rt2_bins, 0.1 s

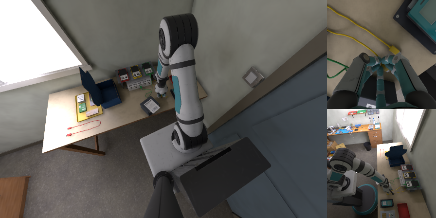R 514 -77 896, 13 -5 -99, -91 38 -14, 14, tips 0 -13 144, 12 -4 144, 13 11 146, -12 10 145, -11 -4 144. Base. Camera 0 158 1692, 42 -21 -89, -44 -90 0

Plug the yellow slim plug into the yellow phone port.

0 131 128 132 128 128 117 254 128 128 128 128 128 128 128 128 128 128 128 128 128 128 128 128 128 128
